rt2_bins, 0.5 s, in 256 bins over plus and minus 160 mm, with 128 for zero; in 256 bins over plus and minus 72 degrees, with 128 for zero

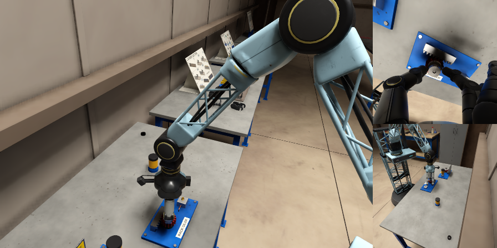R 648 101 80, 1 0 -100, 74 -67 1, 35, tips 0 -30 176, 30 122 159, 0 28 178, -30 122 159. Base. Camera 188 527 773, 60 -63 -49, -70 -71 6

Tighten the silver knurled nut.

0 128 128 128 128 128 229 197 128 128 128 128 129 127 128 128 128 128 129 127 128 128 128
